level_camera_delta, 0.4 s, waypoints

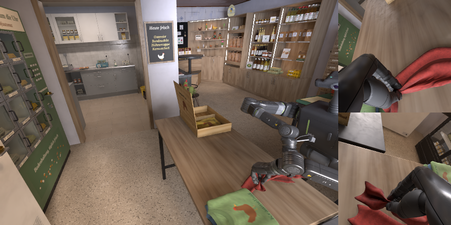R 593 668 611, 0 100 0, -24 0 -97, 0, tips 14 35 126, 20 50 126, 5 50 127, -13 48 122, -28 49 109. L 422 669 584, 0 100 0, 57 0 -82, 0, tips 11 -33 125, 19 -48 125, 4 -50 127, -13 -47 122, -28 -49 109. Base. Camera 1543, -2 42 91, 100 6 0

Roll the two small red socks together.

R488506536500500500500t503531487i500486495m500490495r500500500l501500500 L487505536500500500499t506470488i501513494m501509495r500499500l500500500 B500500500
